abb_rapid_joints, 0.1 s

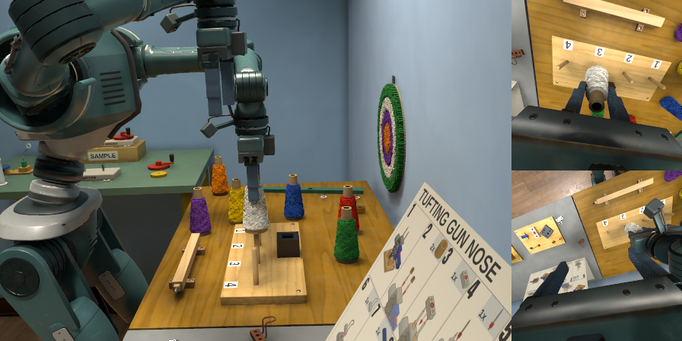R joints 120 58 -94 116 -66 102 -115, 367 -236 376, 0 0 -100, 8 100 0, 110. L joints 91 -1 -98 85 -88 82 -96, 404 -88 175, 0 0 -100, 2 100 0, 39. Torso joints 429. Base. Camera 469 -1127 494, -6 97 -26, 100 5 -5
T_ROB_R: MoveAbsJ [119.7,58.1,-93.5,116.5,-65.9,102.0,-115.1], vmax, fine, tool0;
T_ROB_R: g_MoveTo 110.0;
T_ROB_L: MoveAbsJ [90.8,-0.8,-98.4,84.6,-88.2,82.0,-95.8], vmax, fine, tool0;
T_ROB_L: g_MoveTo 38.7;
Set_torso [429.1];
Set_base [0.0,0.0,0.0];

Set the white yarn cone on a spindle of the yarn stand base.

T_ROB_L: MoveAbsJ [89.5,-1.0,-99.5,84.1,-89.4,80.7,-95.9], vmax, fine, tool0;
T_ROB_L: g_MoveTo 36.1;
Set_base [-0.1,0.0,0.0];
